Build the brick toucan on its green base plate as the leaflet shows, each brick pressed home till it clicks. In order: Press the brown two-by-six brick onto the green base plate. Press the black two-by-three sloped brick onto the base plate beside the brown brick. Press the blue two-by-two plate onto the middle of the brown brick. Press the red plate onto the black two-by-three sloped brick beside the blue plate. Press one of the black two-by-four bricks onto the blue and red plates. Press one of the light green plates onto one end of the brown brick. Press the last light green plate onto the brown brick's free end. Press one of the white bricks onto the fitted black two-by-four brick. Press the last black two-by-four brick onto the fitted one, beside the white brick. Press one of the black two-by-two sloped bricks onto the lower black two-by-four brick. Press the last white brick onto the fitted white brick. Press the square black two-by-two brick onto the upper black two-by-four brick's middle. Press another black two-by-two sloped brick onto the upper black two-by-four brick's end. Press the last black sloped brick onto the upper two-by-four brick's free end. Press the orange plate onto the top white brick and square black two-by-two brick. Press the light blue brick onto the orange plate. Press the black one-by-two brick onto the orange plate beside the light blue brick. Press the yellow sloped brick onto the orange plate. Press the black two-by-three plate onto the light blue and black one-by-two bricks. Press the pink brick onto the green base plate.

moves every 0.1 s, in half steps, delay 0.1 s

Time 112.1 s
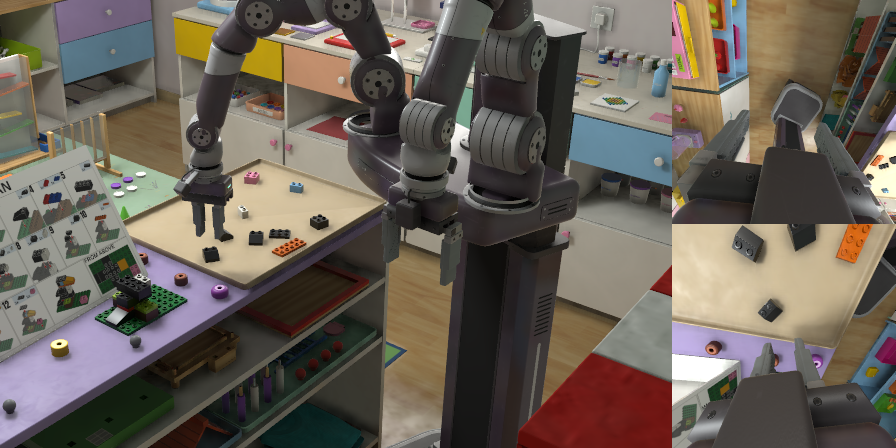C528 R438738693500600499597500476030e467618691 L535683560500600500424500564094e562573596

R558508582500480500500
R558508582501482498500
R559512580503482499500
R551522569502484501500e522518551 Le501500498
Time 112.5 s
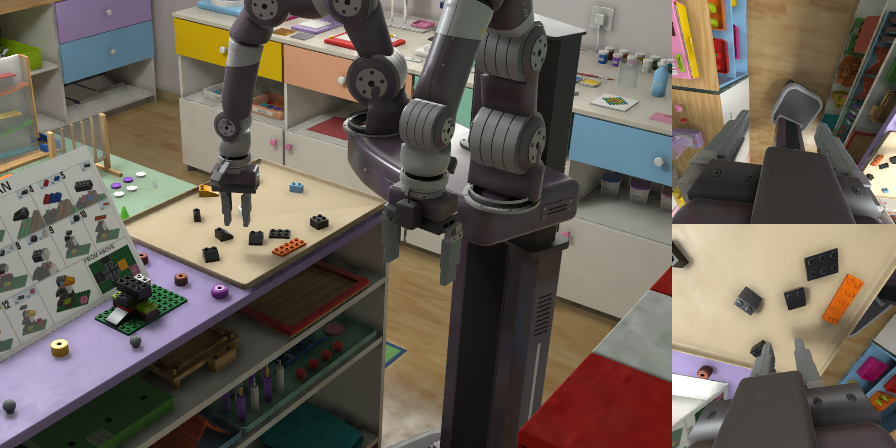C528 R451740711500600499600500490030e472617704 L535683560500600500424500565094e562573596

R539532553500486500500
R523536533
R510532515503496499500
R503520506
